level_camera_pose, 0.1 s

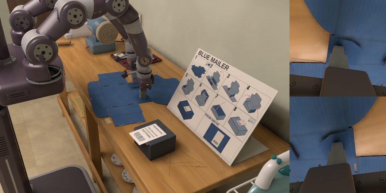R -8 703 1169, -4 98 18, 27 19 -95, 0. L -50 707 1326, 6 98 -18, 27 -19 -94, 0. Base. Camera 724, 0 52 86, 100 0 0
R498676542496598518527519405000 L487677582506598482527481406000 B500500500

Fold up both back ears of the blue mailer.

R498676542496598519526519405000 L487677581506598482527481406000
